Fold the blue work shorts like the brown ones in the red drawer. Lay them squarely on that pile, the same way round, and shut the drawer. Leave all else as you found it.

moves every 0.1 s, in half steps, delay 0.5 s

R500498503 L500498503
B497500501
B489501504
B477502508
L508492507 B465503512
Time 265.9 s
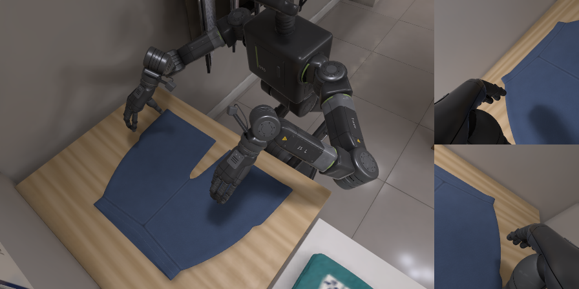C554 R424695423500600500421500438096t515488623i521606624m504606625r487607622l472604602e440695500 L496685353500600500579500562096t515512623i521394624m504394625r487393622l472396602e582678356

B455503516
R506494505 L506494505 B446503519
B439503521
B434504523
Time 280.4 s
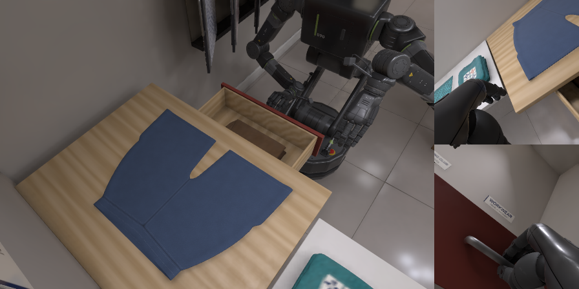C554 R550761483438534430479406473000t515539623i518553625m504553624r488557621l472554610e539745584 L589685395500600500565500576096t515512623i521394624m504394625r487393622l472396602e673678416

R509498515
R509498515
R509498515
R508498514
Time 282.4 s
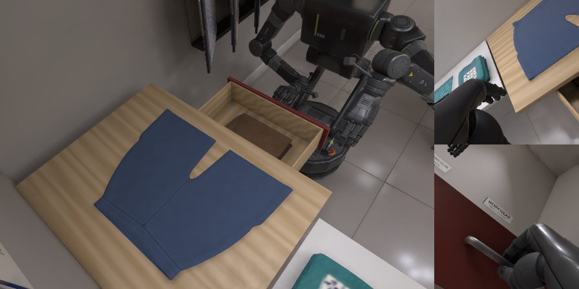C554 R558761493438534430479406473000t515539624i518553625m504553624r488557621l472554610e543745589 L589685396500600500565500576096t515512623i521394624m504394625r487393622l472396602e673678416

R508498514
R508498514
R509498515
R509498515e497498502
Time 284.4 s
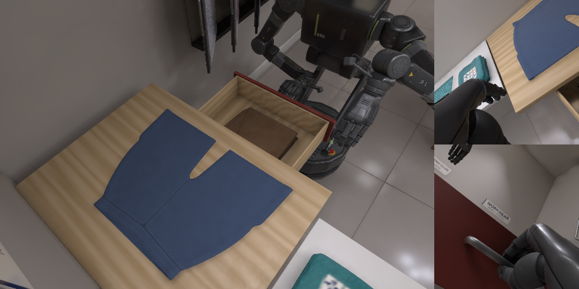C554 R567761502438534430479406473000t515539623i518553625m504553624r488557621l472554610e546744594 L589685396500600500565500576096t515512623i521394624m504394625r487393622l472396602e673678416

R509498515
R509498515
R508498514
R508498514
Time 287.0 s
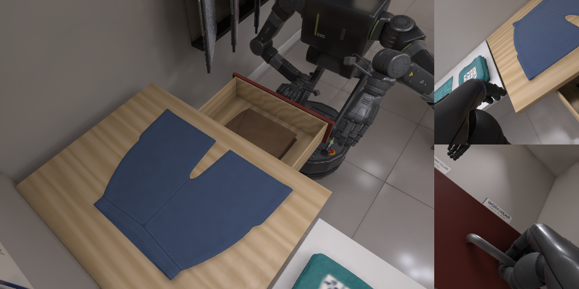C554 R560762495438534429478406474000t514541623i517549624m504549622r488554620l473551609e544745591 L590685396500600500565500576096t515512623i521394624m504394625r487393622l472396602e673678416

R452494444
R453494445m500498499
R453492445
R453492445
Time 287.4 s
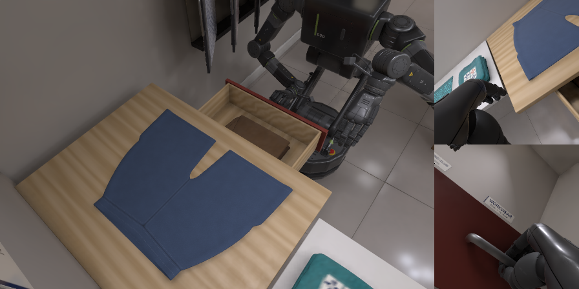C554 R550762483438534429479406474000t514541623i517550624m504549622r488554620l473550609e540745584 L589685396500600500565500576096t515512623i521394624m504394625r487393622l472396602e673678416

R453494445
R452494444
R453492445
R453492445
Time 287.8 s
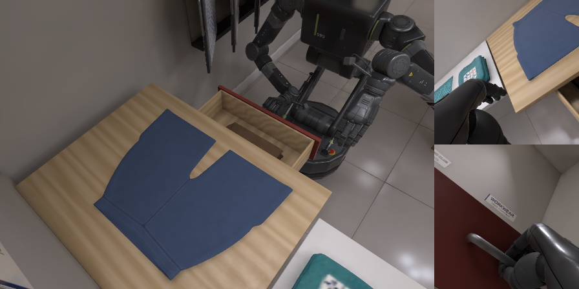C554 R541762472438534429479406474000t514541623i517549624m504549622r488554620l473550609e537745578 L589685396500600500565500576096t515512623i521394624m504394625r487393622l472396602e673678416

R454492447
R454494447
R454494447
R453494445
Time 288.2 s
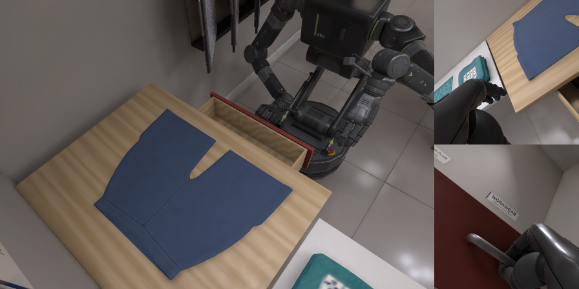C554 R533762462438534429479406474000t514541623i517549624m504549622r488554620l473550609e535744572 L589685396500600500565500576096t515512623i521394624m504394625r487393622l472396602e673678416

R457492450
R461492457
R469492463
R475492471
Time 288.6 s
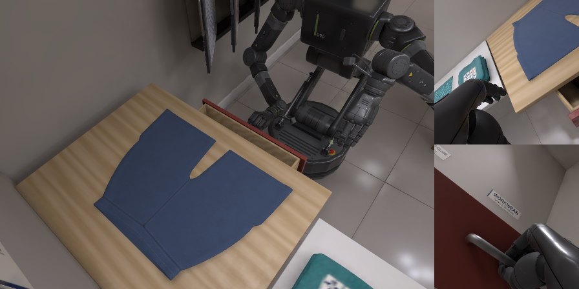C554 R522762450438534429479406474000t514541623i517549624m504549622r488554620l473550609e533743562 L589685396500600500565500576096t515512623i521394624m504394625r487393622l472396602e673678416

R481492479
R486494485
R491494489
R494494492
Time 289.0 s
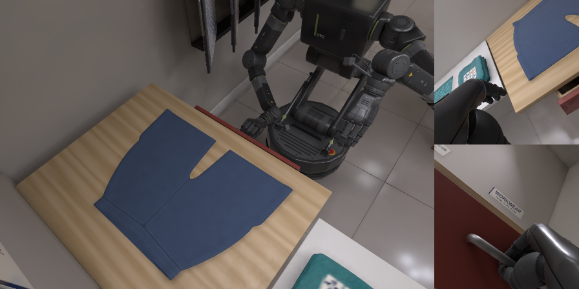C554 R515761442438534429479406474000t514541623i517549624m504549622r488554620l473550609e532742556 L589685395500600500565500576096t515512623i521394624m504394625r487393622l472396602e673678416

R496494495
R498494497
R499494498
hold
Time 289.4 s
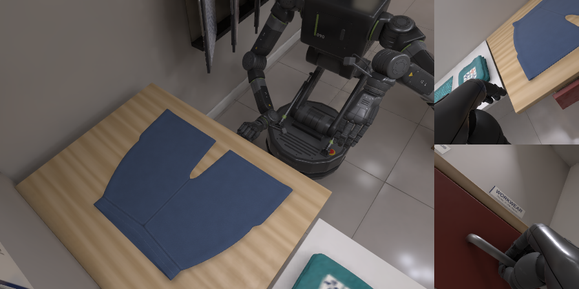C554 R511761438438534429479406474000t514541623i517549624m504549622r488554620l473550609e532740551 L589685396500600500565500576096t515512623i521394624m504394625r487393622l472396602e673678416

R500494500
hold
hold
hold
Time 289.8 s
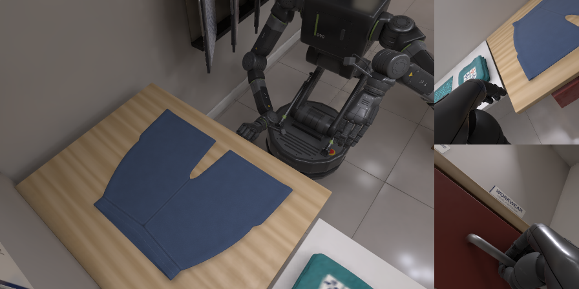C554 R511761437438534429479406474000t514541623i517549624m504549622r488554620l473550609e532740550 L589685396500600500565500576096t515512623i521394624m504394625r487393622l472396602e673678416

R502494503t505524489i502488495m500499500
R505494506t503514495i503495498m500502501r500501501l500504500
R506494508t502497500i502506500m500511502r499508501l499510501
R507494510t501496501i503508501m500508502r499503501l501506500
R510494510t501490501i501508500m500511502r500507501l500509500
R509500511t501494501i501507501m500503501r500502500
R505502509t500490500i501509501m500507501r500507500l500507500
R502502509t500498500i500505501m500502500r500502500l500504500
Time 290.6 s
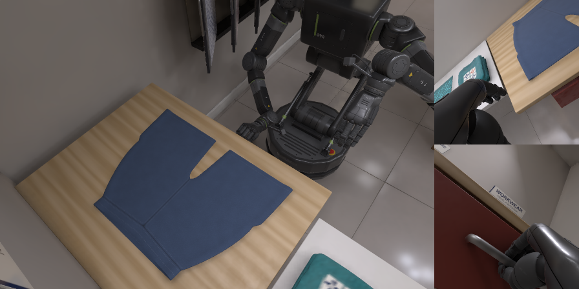C554 R511761437438534429479406474000t514540623i519550624m504550623r488555621l473552609e532740550 L589685395500600500565500576096t515512623i521394624m504394625r487393622l472396602e673678416

R503500508t500495500i500508500m500507500r500507500l500508500
R503500508t500494500i500509500m500509500r500509500l499510500 L500496503
R507498510r500508500
R511496514 Lr500501500
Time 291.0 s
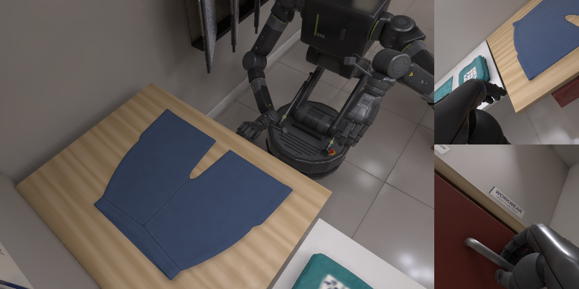C554 R512761438438534429478406474016t515530625i521561625m504561625r488562621l473563609e532741551 L590685396500600500565500576096t515512623i521394624m504394625r487393622l472396602e673678416

R517494522502500499500i500501500 L501498502500502500500
R524490532502500496500 L502498499500504500500r500502500l500501501
R533482543505500494500 L504500495500506500500t500495501i500502501m500501500
R539476551508500491500 L505500494498506501500t500498501m500502500r500502500
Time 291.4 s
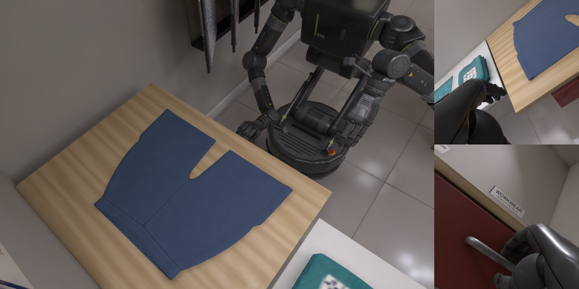C554 R513761439438534429478406474033t515523624i521571626m504571625r487572622l472573609e532741553 L589685396500600500565500576096t515512623i521394624m504394625r487393622l472396602e673678416

R536468543514498489500 L505502494498508501500t500495501i500504501m500503500l500501501
R530462530517494487500 L504502492500508500500t500499500i500502501r500502500
R523456520519492485500e478490530 L505502491500508500500m500502500
R519452515519490485500 L505502491500508500500i500501500m500503500r500502500l500501501
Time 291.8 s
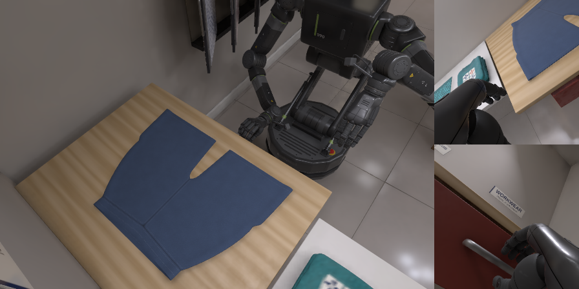C554 R517760444439536429477407473036t515522624i521572626m504572625r488573622l472575609e532742556 L590686395500600501566500575096t515512623i521394624m504394625r488395622l472396603e673678416

R517448512520490487500 L504502492500508500500
R514442512522490486500 L504502492499508498500t500498500i500502500m500502500r500502500l500501501
R513442510521492484500 L505502494499508498500m500502500
R512442509521492484500 L505502494500508500500t500497500i500502500m500502500r500503500
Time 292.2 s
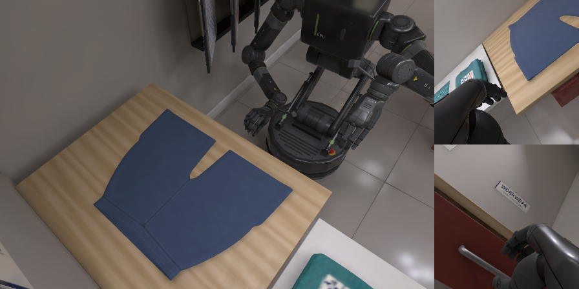C554 R524753451445550433469413461036t515522624i521572626m504572625r488573622l472575609e530742568 L591687393500600500570500571095t515507624i521398625m504397625r488397622l472399604e675679416

R513444507522490486500e464474477 L504502492500508500500t500495501i500502500r500502500l500501500
R512444506522490486500e462468471 L505502491498508501500t500498500i500502500m500502500r500503500l500501500
R513448507523490484500 L504502492498508501500m500502500
R515452509522490483500 L504500492500508500500t499500500i500502500m500503500r500502500l499499500
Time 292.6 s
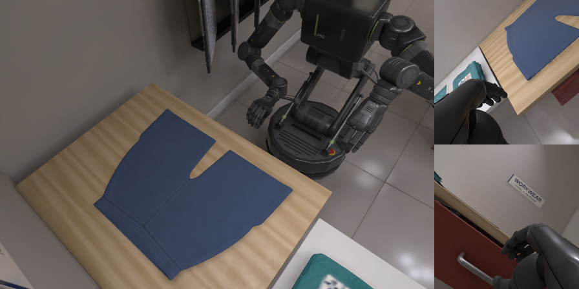C554 R528743454455564438464424447036t515522624i521572626m504572625r488573622l472575609e525739569 L592688391501600500574500567091t515506624i521400626m504400625r488399622l472400605e676679417

R519460511522488486500 L505502494500508500500t500495501m500501500
R520464510520488490500 L504502492500508500500t500498500i500502500m500503500r500502500l499499500
R523468510520484493500 L504502492500508500500t500496500m500501500
R526470510518480497500 L504500492500508500500t500493500i500503500m500502500r500503500l500502501
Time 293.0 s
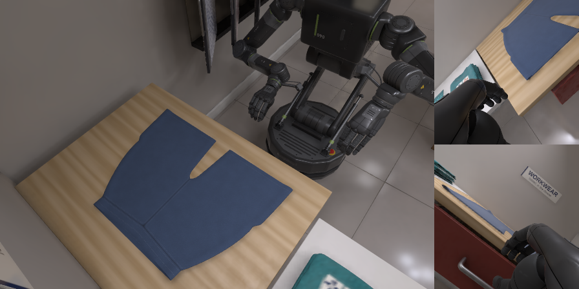C554 R530735455465576445461435435036t515522624i521572626m504572625r488573622l472575609e520735566 L592688389500600500578500563085t515503624i521403626m504402625r488402621l473405607e677680417

R527472509518478497500 L505500494500508500500t500499500i501500500
R530472507516478498500 L505502494498508501500t500495500i500503500m500503500r500502500
R534472504516478498500 L505502494498508501500t500503500i500501500l500501500
R535474503516478498500 L505504491500508500500t500501500i500502500m500503500r500502500l500502501
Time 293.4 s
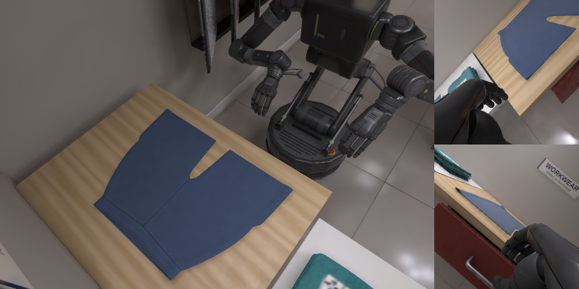C554 R535727457476586455461448424036t515522624i521572626m504572625r488573622l472575609e515730560 L593690387500600500581500559080t515500625i521405626m504404625r488404621l472404606e679680417

R537474502518478497500 L505502491500508500500t500499500m500501500
R540476502519478498500 L504502492500508500500t500492500i500503500m500501500r500503500l500502501
R543476500519478498500 L505500494500508500500t500501500i499500500
R546478500516478498500e498470451 L505502494500508500500t500496500i500503500m500503500r500503500l500502501
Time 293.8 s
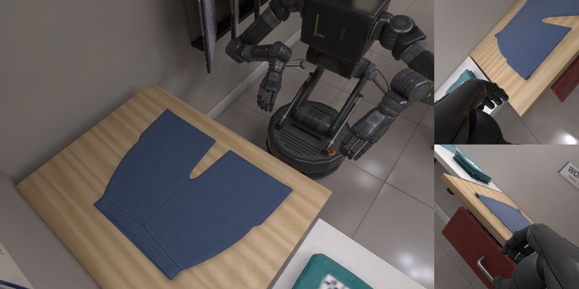C554 R542722458485592463474460412036t515522624i521572626m504572625r488573622l472575609e511723553 L594690384500600500585500553073t515496625i521408626m504407625r488407621l472406607e680681418

R546478500516478498500 L504502492500508500500t500502500i500501500m500502500
R546480500518476497500 L504502492500508500500t500498500m500501500r500502500l500502501
R549482498518476497500 L504500492500510500500t500491500i500505500m500502500
R549484498518478497500 L505502491497508500500t500499500i500504500m500504500r500502500l501502500
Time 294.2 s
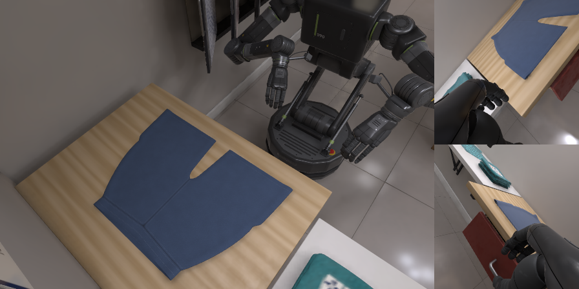C554 R549718458490595472486470406036t515522624i521572626m504572625r488573622l472575609e510720546 L595691382500600500587500549069t515493625i521409626m504408625r488409621l472408608e680681418

R553486500516478498500 L505502494497508500500t500497500m500503500
R553488500516478498500 L505502494500508500500t500503499i500501500r500502500l500501500
R554490501516478498500 L505502494500508500500t500499500r500502500l500501500
R552490502516478498500e514470456 L504502492500508500500t500495500i500503500m500502500r500503500l500502500
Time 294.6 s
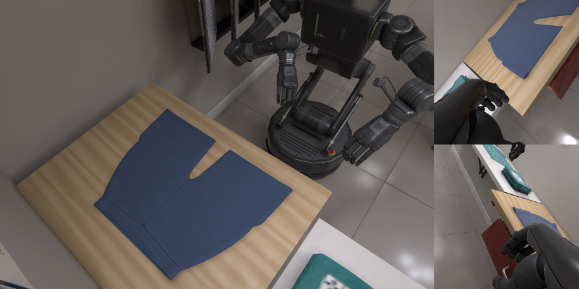C554 R559714458496599483503483401036t515522624i521572626m504572625r488573622l472575609e510713534 L596692380500600501590500543065t515491625i521411626m504410625r488412621l472410609e680681418

R555492506512476499500e503462465 L504502492500508500500t500499500i500500499m499500500l500502500
R555494506506474498500e499460473 L504502492500508500500t500496500i500502500m500502500r499503500l500502500
R559496508502474499500e508476474 L504502492500508500500t500502500m500502500
R559496508500474500500 L505502494500508500500t500498500i500502500m500501500r500502500l500502500
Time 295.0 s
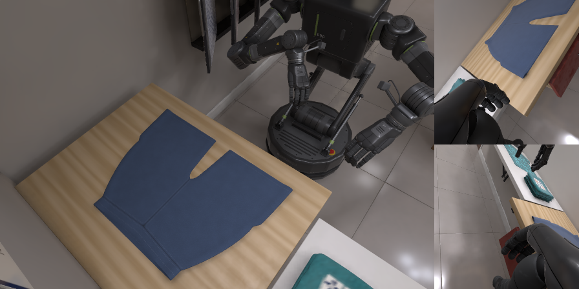C554 R569712458499600493516493401036t515522624i521572626m504572625r488573622l472575609e513710527 L597693378500600500592500539061t515490625i521415626m504413625r488413621l473412609e680681418

R565496508500472500500 L505502494500508500500t500493499i500505500m500502500
R565496508499472498500 L505502494500508500500t500499500i500503500m500504500r500502500l500502500
R569496510499472498500 L504502492500508500500t500497500i500502500m500502500
R570496512499472498500 L502502493500508500500t500502500i500501500m500502500r500502500l500502500
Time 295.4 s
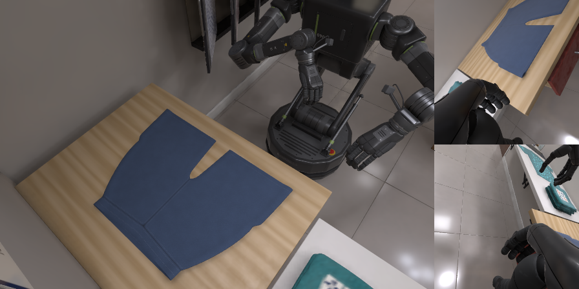C554 R581711459500600500534500406036t515522624i521572626m504572625r488573622l472575609e515703518 L598694376500600500594500533056t515487625i521417625m504415625r487417621l473415609e679682418

R573494512500472500500 L502500493497510500500t500499500r500502500
R574496511500472500500e533480464 L504500492497510500500t500495500i500503500m500502500r500503500l500503500
R577496511500472500500e525458463 L505502491500508500500t499500500i500502500m500504500l500502500
R577496511499472498500e518442464 L505502494500508500500t500497500i500502500m500502500r500503500l500502500
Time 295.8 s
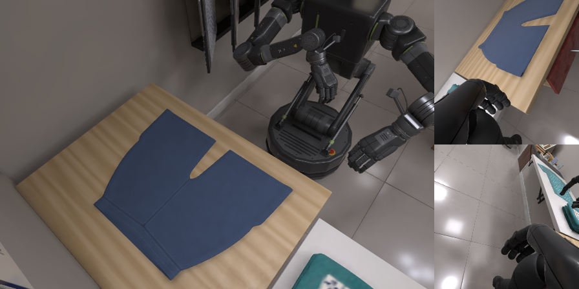C554 R594711460500600500552500414036t515522624i521572626m504572625r488573622l472575609e521702512 L599695374500600501596500528050t515484624i521420625m504418625r487419621l473417609e679682418

R581496513499472498500e522434463 L505502494500508500500t500501500m500502500
R581496513499472498500e528432464 L504500492500508500500t500498500i500501500r500502500l500502500
R582496515499472498500e536432465 L504500492500508500500t500493499i500504500m500502500
R584496514500472497500e544432466 L504502492500508500500t500499500i500503500m500504500r500502500l500503500
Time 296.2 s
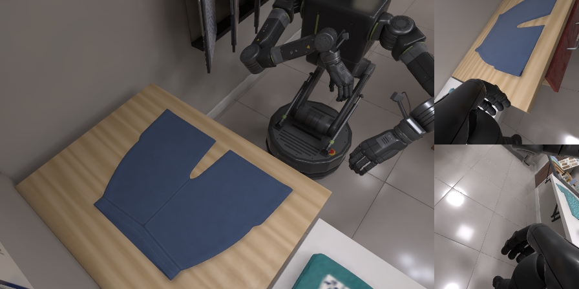C554 R609711462500600500567501426036t515522624i521572626m504572625r488573622l472575609e527698505 L600696372500600500598500521045t515481624i521423625m504420625r487422621l473420609e678682417

R587496514502472499500e553432467 L505502494498508501500t500497500m500502500
R585496512500474500500e560434469 L505502494498508501500t500502500i500501500m500502500r500502500l500502500
R581498513499476498500e559436475 L505502494500508500500t500499500i500501500
R570498512499478498500e555440480 L504502495499506498500t500494499i500504500m500502500r500502500l500501500
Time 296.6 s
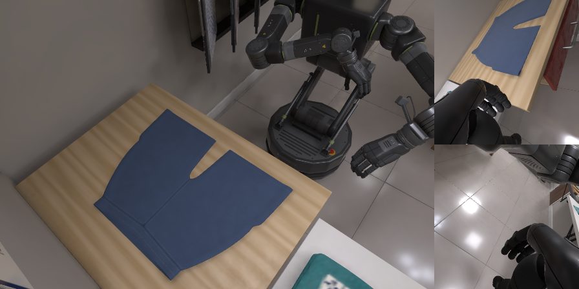C554 R623710463500600500579500439036t515522624i521572626m504572625r488573622l472575609e531688499 L601697370500600500599500517043t515481624i521424625m504422625r487424622l473421609e677682417

R553496510499484498500e546446487 L500498497499504498500t500499500i500501500m500501500r500501500l500501500
R539496508499488498500e537460492 L500498497t500502500m500502500
R519498505e520478497 L500496500500502500500
Re509494498
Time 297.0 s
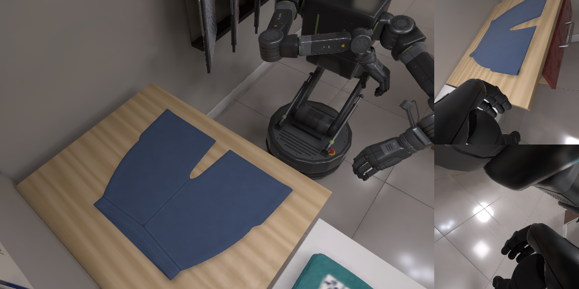C554 R640710466499600501589501455036t515522624i521572626m504572625r488573622l472575609e541674492 L602698368499600500599501511037t515478624i521427625m504425625r487426622l473424609e676682417

R500498503
hold
hold
hold
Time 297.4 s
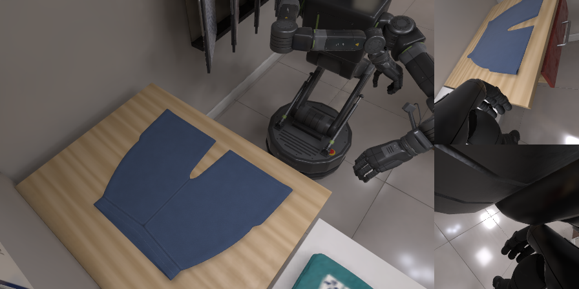C554 R651710467500600500594500465036t515522624i521572626m504572625r488573622l472575609e551662489 L602699366500600500600500508035t515478624i521428625m504427625r487427621l473425609e674682416

hold
L501494504
hold
L501494504
hold
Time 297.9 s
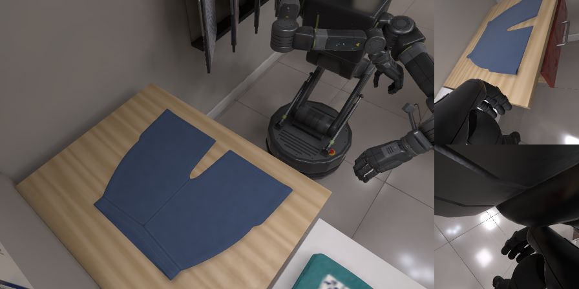C554 R651710467500600500594500465036t515522624i521572626m504572625r488573622l472575609e551662489 L602699367500600500600500508036t515479624i521428625m504428625r487427621l473425609e674682416

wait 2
B503501498
B510504494
B518507488
L496502498 B527510481
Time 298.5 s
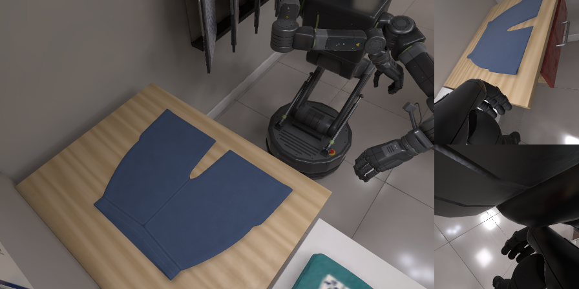C554 R651710467500600500594500465036t515522624i521572626m504572625r488573622l472575609e551662489 L602698367500600500600500508036t515479624i521428625m504428625r487427621l473425609e674682416

B535513476
B543516471
R497498500 B549518467
B555520462
B560521459
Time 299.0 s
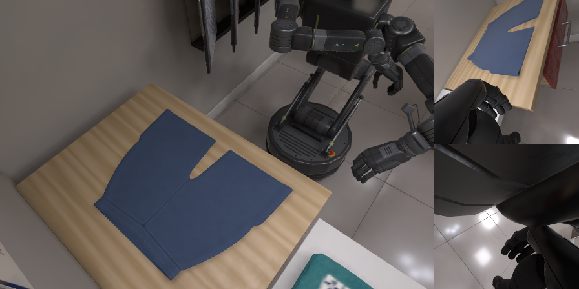C554 R648710462500600500593500462036t515522624i521572626m504572625r488573622l472575609e547662485 L597698363500600500600500506036t515479624i521428625m504428625r487427621l473425609e668682408

B563522457
B567523455
B569524453
B569524453
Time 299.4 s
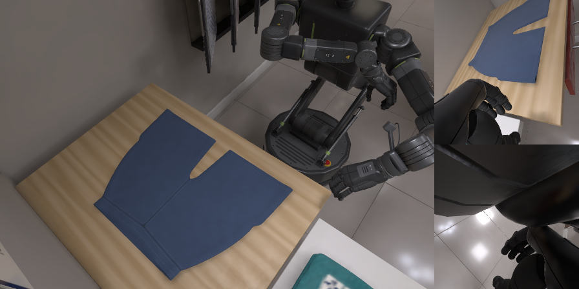C554 R636710445500600500590500456036t515522624i521572626m504572625r488573622l472575609e538662477 L578698350500600500600500498036t515479624i521428625m504428625r487427621l473425609e654682392

B568524453
B566523455
B564522457
B560521460
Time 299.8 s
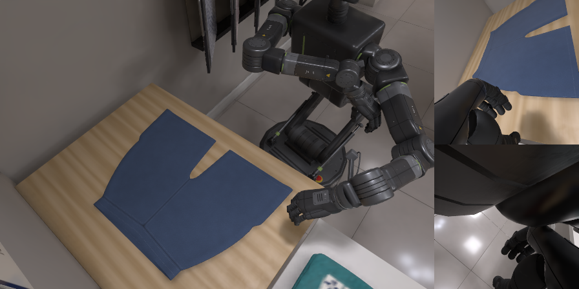C554 R610710416500600500583500444036t515522624i521572626m504572625r488573622l472575609e515662459 L540698330500600500599500485036t515479624i521428625m504428625r487427621l473425609e617682358

B555520463
B548517467
B542515471
B535513475
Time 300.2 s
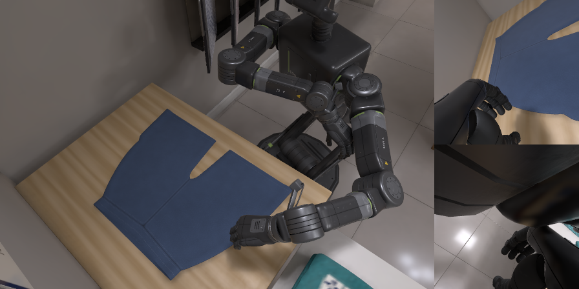C554 R582710391500600500575500433036t515522624i521572626m504572625r488573622l472575609e494662447 L501698315500600500596500472036t515479624i521428625m504428625r487427621l473425609e582682333

B528511481
B519507487
B510504493
hold
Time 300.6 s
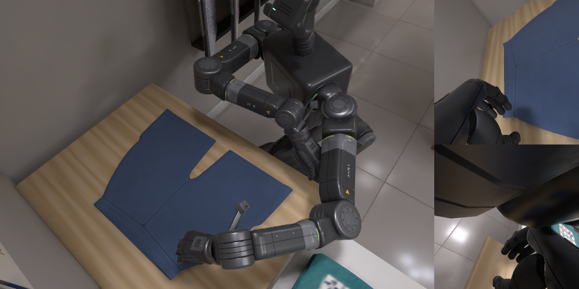C554 R558710375500600500567500426036t515522624i521572626m504572625r488573622l472575609e477662440 L470699307500600500592500462036t515479624i521428625m504428625r487427621l473425609e554682318

hold
hold
hold
hold
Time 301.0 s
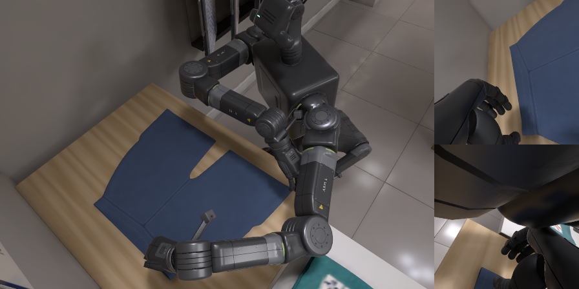C554 R546710368500600500564500423036t515522624i521572626m504572625r488573622l472575609e471662437 L455699305500600500591500458036t515479624i521428625m504428625r487427621l473425609e542682313

hold
hold
hold
hold
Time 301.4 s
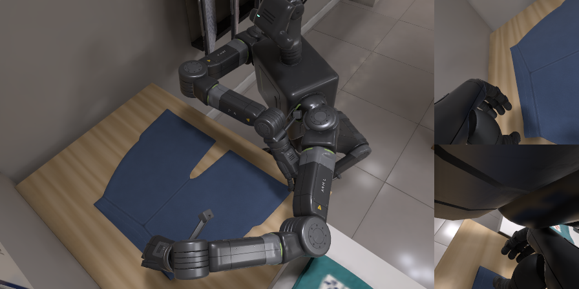C554 R546710368500600500564500423036t515522624i521572626m504572625r488573622l472575609e470662437 L454698305500600500590500457036t515479624i521428625m504428625r487427621l473425609e541682312

hold
R498504504 L495508504
R494510505 L491518505
R489520509 L484534505
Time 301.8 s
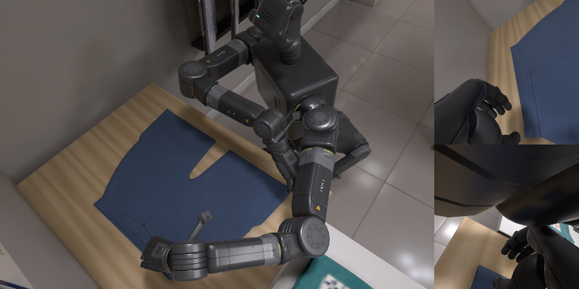C554 R546710368500600500563500423036t515522624i521572626m504572625r488573622l472575609e470662437 L454698305500600500590500457036t515479624i521428625m504428625r487427621l473425609e541682312

R487526510 L481542505
R487530510 L479552506
R489530509500498500500 L484552505
R492530506 L488550504
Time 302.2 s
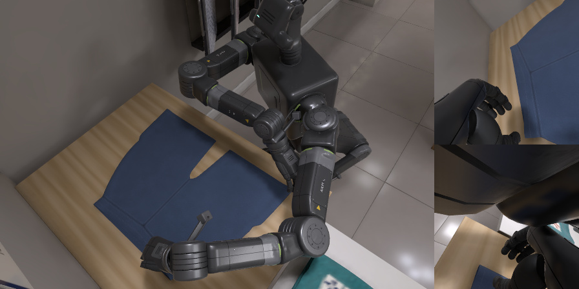C554 R545711368500600500563500423036t515522624i521572626m504572625r488573622l472575609e469663438 L453700305500600500590500457036t515479624i521428625m504428625r487427621l473425609e541683313

R495530506 L492550503
R498532504e498530501 L495552504
R500530503e500546500 L500552503
R501530502e502552499 L500548503
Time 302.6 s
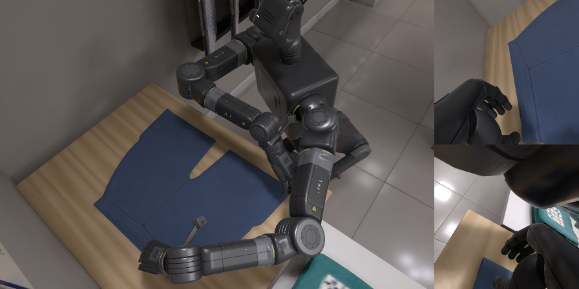C554 R542717369500600500564500423036t515522624i521572626m504572625r488573622l472575609e467666439 L449710306500600500590500457036t515479624i521428625m504428625r487427621l473425609e539687314

R501524502e503544498 L501540502
R501518502e503534500 L501530502
R501512502e503528500 L502520503
R501506504e503518500 L502508503
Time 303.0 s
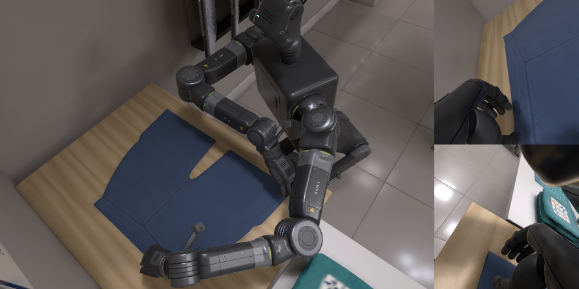C554 R542723370500600500564500423036t515522624i521572626m504572625r488573622l472575609e467669440 L448719306500600500590500457036t515479624i521428625m504428625r487427621l473425609e539690314

hold
hold
R501498502
hold
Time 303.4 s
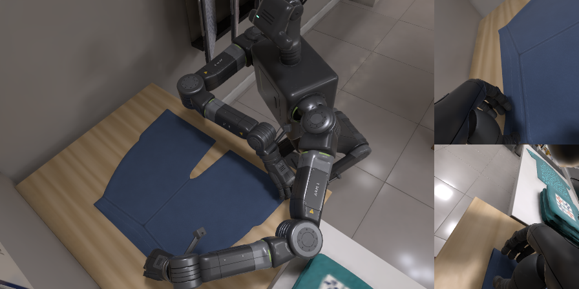C554 R542728370500600500564500423036t515522624i521572626m504572625r488573622l472575609e467679440 L448728306500600500590500457036t515479624i521428625m504428625r487427621l473425609e540694315

L500498503
R501502502 L500502503
R501504502 L500504503
R501506502 L502504503
R502504503 L502504503
R501506504 L501504502
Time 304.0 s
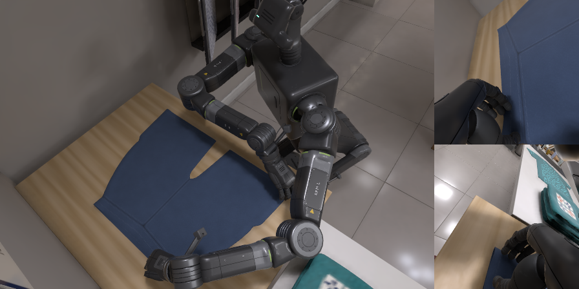C554 R542729370500600500564500423036t515522624i521572626m504572625r488573622l472575609e467680440 L448729306500600500590500457036t515479624i521428625m504428625r487427621l473425609e541694315

R501506504 L501504502
R500506503 L501504502
R501506502 L501506502
hold
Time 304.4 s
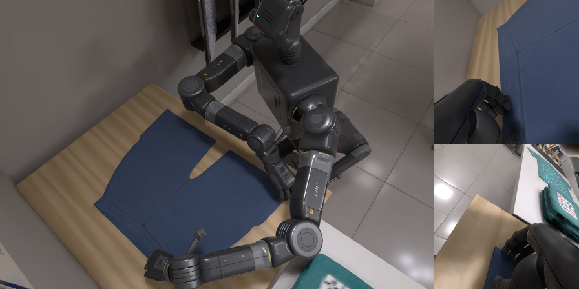C554 R542730369500600500564500423036t515522624i521572626m504572625r488573622l472575609e467681440 L448730306500600500590500457036t515479624i521428625m504428625r487427621l473425609e541695315

Rt501499500 Li501499500
hold
Lt500499501
R500504503
